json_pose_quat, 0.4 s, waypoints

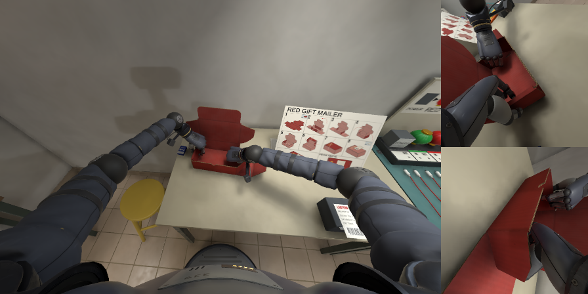R 582 -86 787, 46 -26 -85, 26 95 -15, 0, tips 17 34 108, 20 48 105, 6 46 63, -10 45 58, -22 42 50. L 598 119 822, 5 11 -99, 18 98 11, 6, tips 15 -29 124, 16 -56 123, 6 -44 55, -10 -43 56, -22 -41 52. Base. Head 0 50. Camera 122 -3 1442, 64 0 -76, 0 -100 0
{"right": {"position": [0.582, -0.086, 0.787], "rotation": [0.250, 0.110, 0.956, -0.106], "gripper": 0.000, "thumb": [0.017, 0.034, 0.108], "index": [0.020, 0.048, 0.105], "middle": [0.006, 0.046, 0.063], "ring": [-0.010, 0.045, 0.058], "little": [-0.022, 0.042, 0.050]}, "left": {"position": [0.598, 0.119, 0.822], "rotation": [0.018, 0.091, 0.994, 0.055], "gripper": 0.006, "thumb": [0.015, -0.029, 0.124], "index": [0.016, -0.056, 0.123], "middle": [0.006, -0.044, 0.055], "ring": [-0.010, -0.043, 0.056], "little": [-0.022, -0.041, 0.052]}, "base": [0.000, 0.000, 0.000], "head": [0.002, 0.874]}

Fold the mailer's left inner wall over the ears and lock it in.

{"right": {"position": [0.584, -0.084, 0.785], "rotation": [0.245, 0.117, 0.957, -0.098], "gripper": 0.001, "thumb": [0.019, 0.058, 0.093], "index": [0.024, 0.034, 0.093], "middle": [0.007, 0.045, 0.062], "ring": [-0.010, 0.043, 0.056], "little": [-0.021, 0.042, 0.051]}, "left": {"position": [0.595, 0.131, 0.802], "rotation": [0.006, 0.088, 0.995, 0.052], "gripper": 0.003, "thumb": [0.016, -0.033, 0.123], "middle": [0.006, -0.046, 0.066], "ring": [-0.010, -0.042, 0.056], "little": [-0.022, -0.041, 0.051]}, "head": [0.003, 0.872]}
